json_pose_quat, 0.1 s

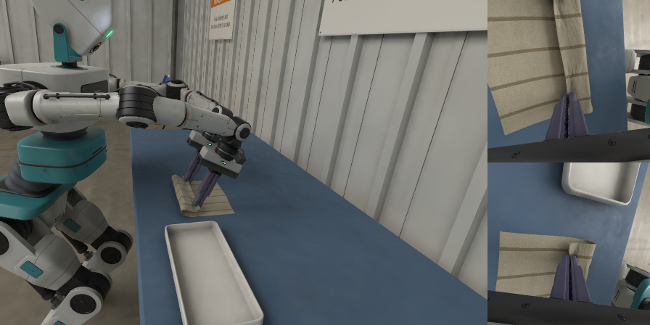R 499 -157 27, -39 -12 -91, -87 -27 41, 2. L 447 15 28, -39 -12 -91, -87 -26 41, 4. Base. Camera 547 -992 465, 9 94 -33, 99 -5 11
{"right": {"position": [0.499, -0.157, 0.027], "rotation": [0.168, 0.786, -0.581, -0.126], "gripper": 0.002}, "left": {"position": [0.447, 0.015, 0.028], "rotation": [0.170, 0.785, -0.582, -0.124], "gripper": 0.004}, "base": [0.000, 0.000, 0.000]}

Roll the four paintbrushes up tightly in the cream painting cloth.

{"right": {"position": [0.501, -0.157, 0.024], "rotation": [0.168, 0.786, -0.582, -0.125], "gripper": 0.013}, "left": {"position": [0.449, 0.016, 0.023], "rotation": [0.167, 0.786, -0.582, -0.124], "gripper": 0.017}}
